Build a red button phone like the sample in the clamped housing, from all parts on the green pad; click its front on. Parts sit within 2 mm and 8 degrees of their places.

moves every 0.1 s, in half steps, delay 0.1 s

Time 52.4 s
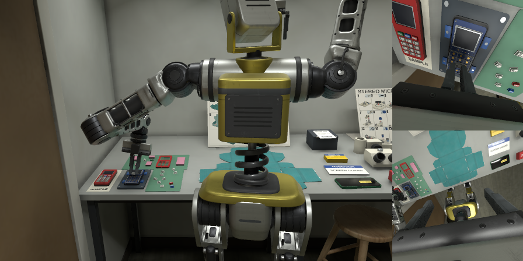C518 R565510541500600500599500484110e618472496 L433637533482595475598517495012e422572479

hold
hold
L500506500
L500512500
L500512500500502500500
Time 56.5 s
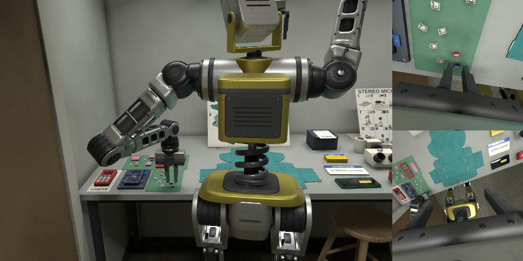C518 R565510541500600500599500484110e618472496 L473641520500600500600500492020e432582461

L500530502
L498522502
hold
hold
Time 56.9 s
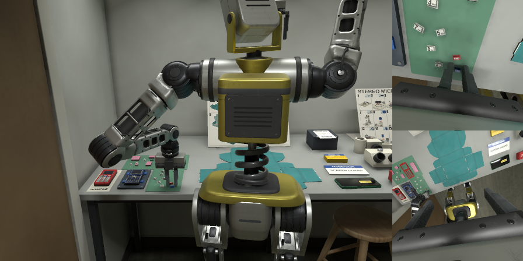C518 R565510541500600500599500484110e618472496 L473645520500600500600500492020e433582461

hold
L500500500500502500497
hold
L500500498498500500497
hold
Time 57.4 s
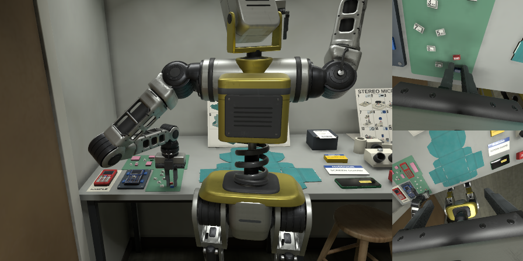C518 R565510542500600500599500484110e618472496 L473645521500600500600500492017e433582461

L500500500500500500497
hold
L500500500500500500497
hold
L500492500
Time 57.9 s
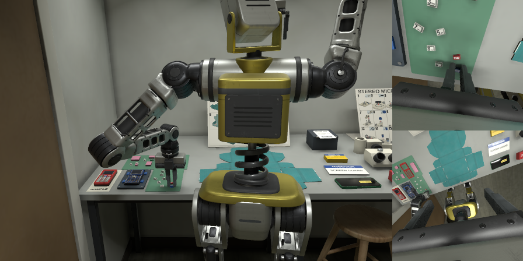C518 R565510541500600500599500484110e618472496 L473645520500600500600500492012e433582461

L500480500500500500507
L490466506502500498500
L474454515507498495500
L452458522510498492500
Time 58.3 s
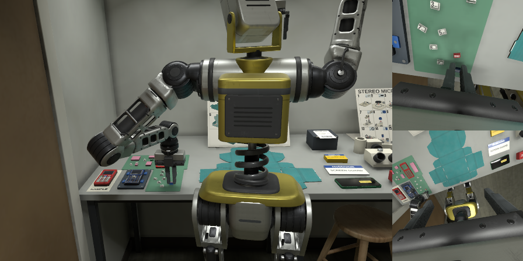C518 R565510541500600500599500484110e618472496 L472641521500600501600500492012e431581461

L427474533513498488500
L411490540515496489500
L407498543517496489500
L409502543517496489500
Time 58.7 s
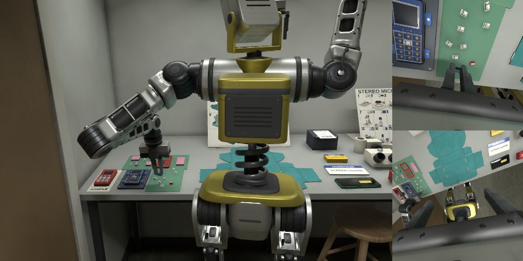C518 R565510541500600500599500484110e618472496 L458634527508599510600493494012e428573455

L409506543515496489500
L420510538514496491500
L441510528514498493500
L464510517509498496500
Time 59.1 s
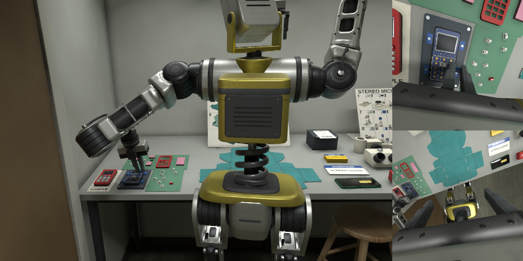C518 R565510542500600500599500484110e618472496 L437636537517596522599484495012e428572453

L482512508
L493512505
hold
hold
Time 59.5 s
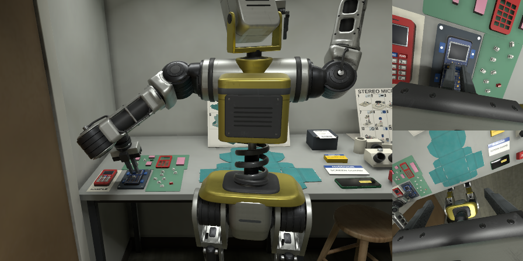C518 R565510542500600500599500484110e618472496 L433638539518595525598483495012e428573454

hold
L500506498
L500512498
L500512500
L500508500
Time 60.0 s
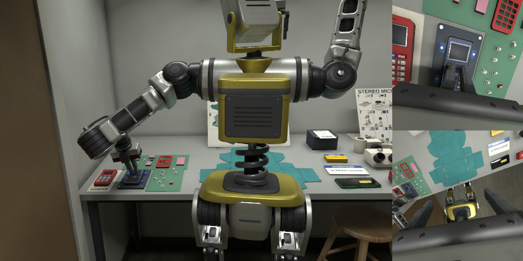C518 R565510541500600500599500484110e618472496 L433640539518595525598483495012e429573454

L498502500
L497500497498500500500
L498502498493500505500
L500502500488500510500
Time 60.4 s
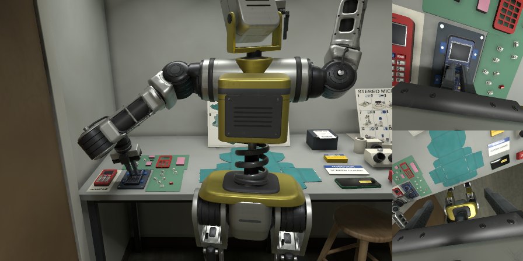C518 R565510541500600500599500484110e618472496 L433640538518595525598483495012e429573454

L502502500483500513500
L502504500478500516500
L500504502478500516500
L500504502483500513500
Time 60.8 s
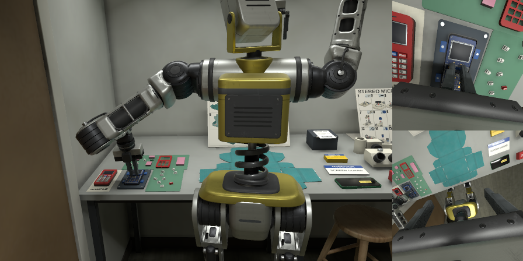C518 R565510541500600500599500484110e618472496 L433641539507599510600493497012e424571464

L500502502490500506500
hold
L500502500500500500500
hold
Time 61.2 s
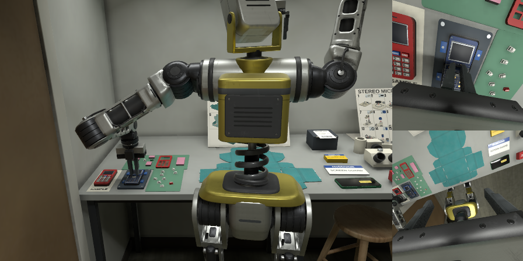C518 R565510541500600500599500484110e618472496 L433641539503600504600497497012e423570467

hold
L500500500
L502498500503500497500
L502494500522502482500
L500488498541502470500
L498486498533498479500
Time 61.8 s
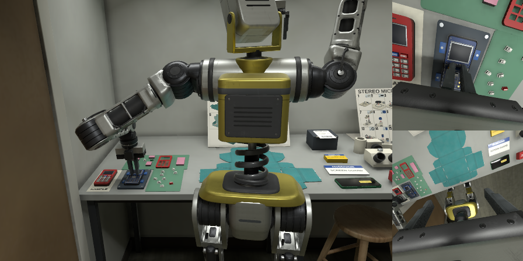C518 R565510542500600500599500484110e618472496 L433640539509599511600492496012e424571463

L498488502
hold
L500498500
hold
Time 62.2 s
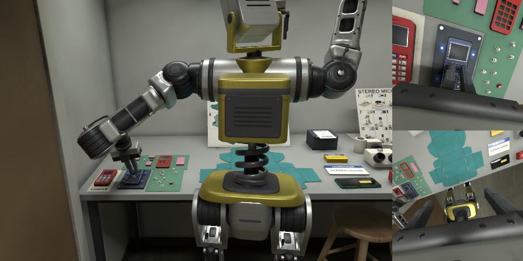C518 R565510542500600500599500484110e618472496 L433638539518595525598483495012e428573454

hold
L502506500
L502512502
L500510502
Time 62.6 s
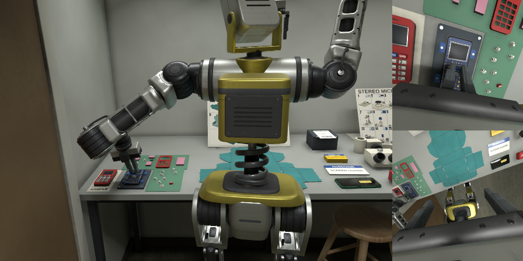C518 R565510542500600500599500484110e618472496 L433638539518595525598483495012e428573454

L498506500500502500500
L497504497
L495502495
L497502495493500505500
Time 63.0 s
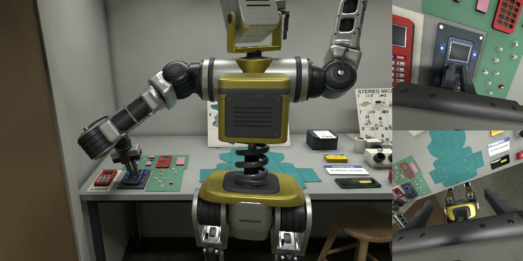C518 R565510541500600500599500484110e618472496 L433640539518595525598483494012e429573455

L498502498486500509500
L500504500480500514500
L500504500480500516500
L502504502480500514500
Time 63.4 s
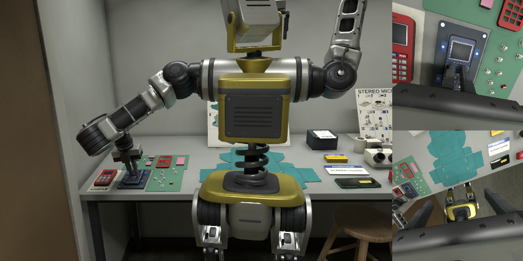C518 R565510542500600500599500484110e618472496 L432640538512598516599489496012e426572459

L503502503483500513500
L502500502490500508500
hold
hold
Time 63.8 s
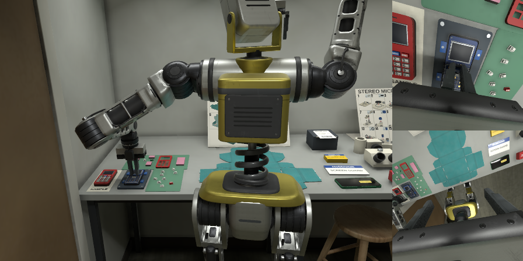C518 R565510542500600500599500484110e618472496 L433641539502600504600498497012e423570466

hold
L500500500500500500510
L500500500500500500508
hold
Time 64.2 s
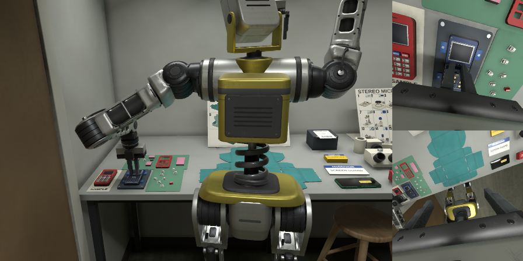C518 R565510542500600500599500484110e618472496 L433641539502600504600498497022e423570467

hold
L502498500
L500488500
L502476498500498500500
L517474496498494500500
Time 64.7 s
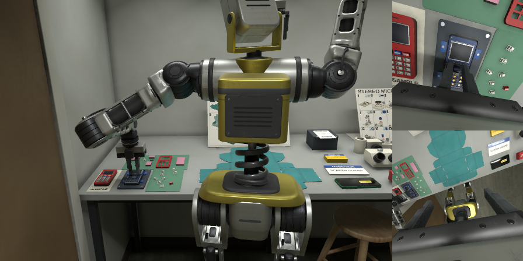C518 R565510542500600500599500484110e618472496 L433639539503600504600498497020e422570466

L535478489498492500500
L559484482498488502500
L579490476498486502500
L588496474498484502500
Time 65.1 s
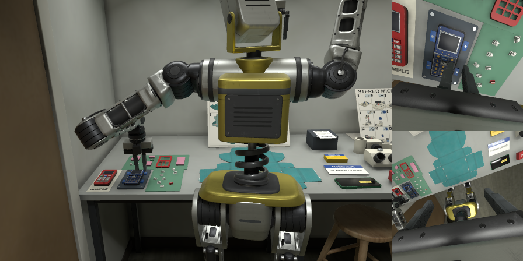C518 R565510541500600500599500484110e618472496 L443635536502600503600498504020e423570465

L588500474498484502500
L588504474498484502500
L584508473496484499500
L566516480496486499500
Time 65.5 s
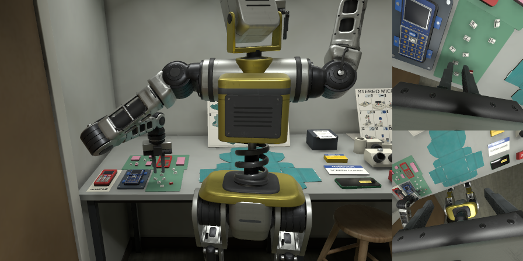C518 R565510541500600500599500484110e618472496 L464635529500600501598500518020e427577467

L546524486498490500500
L528526492
L513520497
L504510499
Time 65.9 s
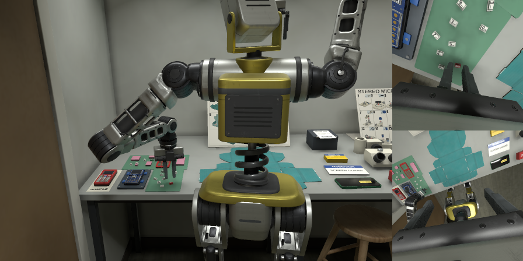C518 R565510541500600500599500484110e618472496 L471640528500600500597500522020e430582468

L500504500
hold
hold
L500516500500498500500
L500530498
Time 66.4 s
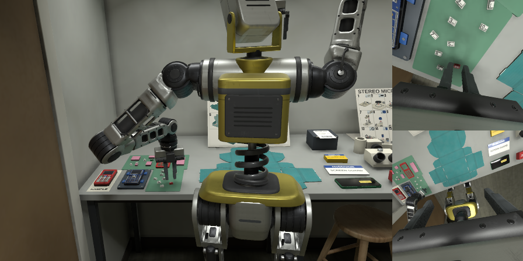C518 R565510541500600500599500484110e618472496 L471641528500600500597500522020e431582468

L500522498500500500500
hold
hold
L500500500500500500497
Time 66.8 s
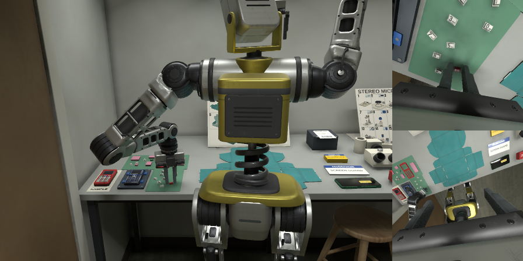C518 R565510541500600500599500484110e618472496 L471645527500600500597500523020e432583467

hold
L500500500500500500497
hold
L500498500500500500497
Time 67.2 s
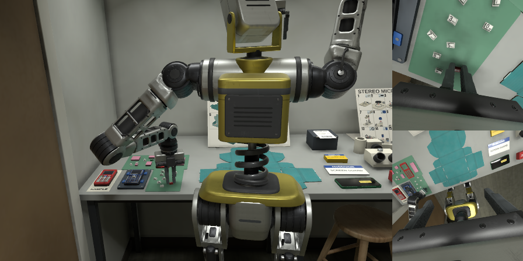C518 R565510541500600500599500484110e618472496 L471645527500600500597500523014e432583467

hold
L500500500500500500497
hold
L500498500
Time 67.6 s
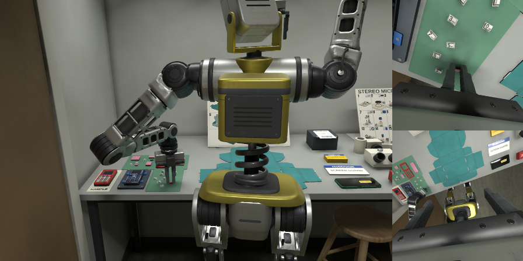C518 R565510541500600500599500484110e618472496 L471645527500600500597500523012e432583467

L500486500500500500507
L496472501
L480460508505506507500
L458454513509512514500
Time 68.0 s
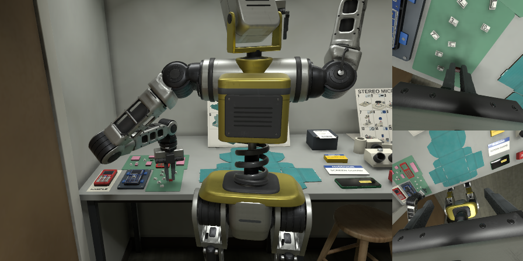C518 R565510541500600500599500484110e618472496 L470640528499600501597500523012e431582467

L429466523513516517500
L407486531516520520500
L396500534518520520500
L398504535520520521500
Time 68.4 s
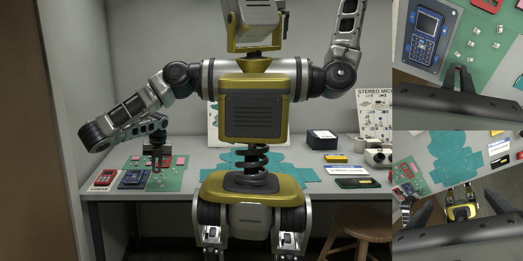C518 R565510542500600500599500484110e618472496 L454635533487598512599512510012e424573466

L418506527518518518500
L443508518515514516500
L469512512
L487514505503502503500
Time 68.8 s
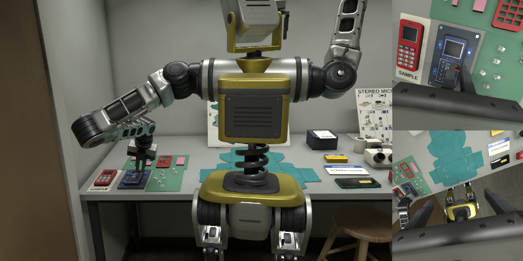C518 R565510541500600500599500484110e618472496 L438636538477594525597523500012e423567460

L496510501
hold
hold
hold
L502506500
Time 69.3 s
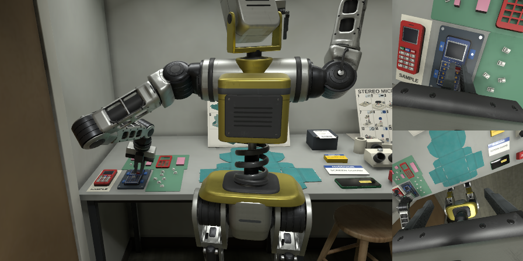C518 R565510541500600500599500484110e618472496 L437638538477594526597524500012e423567460

L500512500
L500512498
L500508498
L500502498
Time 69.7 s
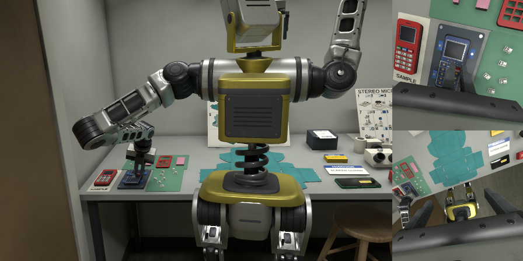C518 R565510542500600500599500484110e618472496 L437640538477594526597524500012e423568460

L500500498498498500500
L500502498492498500500
L500502500486498499500
L500504500482498498500
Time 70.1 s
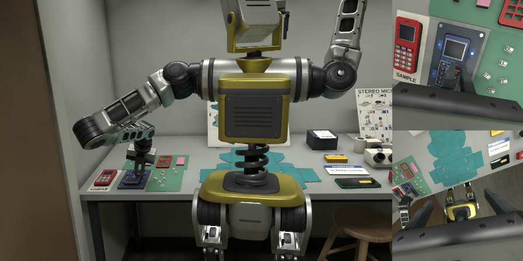C518 R565510541500600500599500484110e618472496 L437640538477595522597524500012e423568461

L500502500480498498500
L500502500480498498500
L500500502482498498500
L502500502488500499500
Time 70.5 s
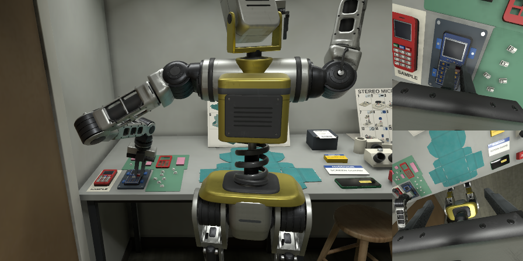C518 R565510542500600500599500484110e618472496 L437641538478597508598522499012e421568469

hold
L502500500
hold
hold
hold
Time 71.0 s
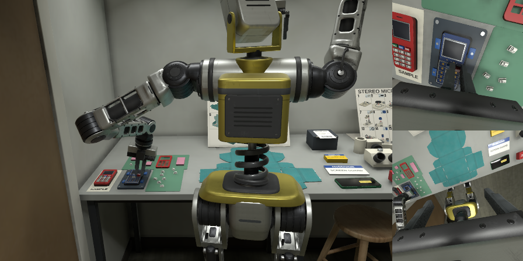C518 R565510541500600500599500484110e618472496 L437641538478598504598522498012e420568473

L500500500500500500510
L500500500500500500508
hold
hold
L500492500
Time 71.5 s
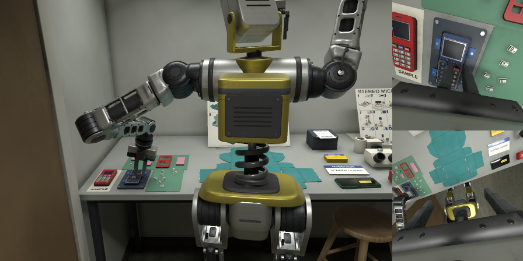C518 R565510541500600500599500484110e618472496 L437641538478598504598522498020e420568473

L500480500
L508476500500494498500
L523478497500486492500
L542482495499478487500e505510505
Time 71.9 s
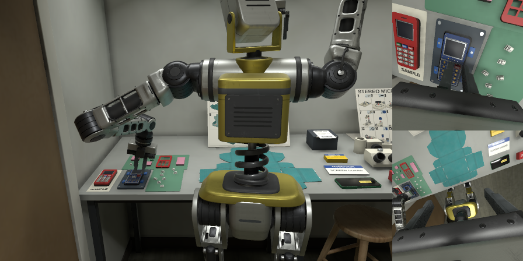C518 R565510541500600500599500484110e618472496 L438637538479598504598521499020e420567472

L563490491497474485500
L576496490498472483500
L580502491500470482500
L570510491501472484500
